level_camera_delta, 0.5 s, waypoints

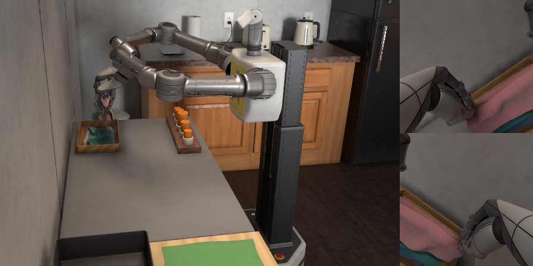R -437 671 2095, -4 100 -1, -98 -4 -21, 0, tips 17 41 134, 24 56 133, 6 55 131, -11 73 131. L -396 671 1902, -3 100 0, 98 3 21, 0, tips 17 -44 134, 24 -54 132, 6 -54 131, -11 -73 131. Base. Camera 853, 1 38 93, 100 -3 0

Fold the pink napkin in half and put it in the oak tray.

R501514499500500500500t502507498i499495498m500497499r500500500 L501514498500500501500t501494498i500503499m501502500r500500500 B500500500
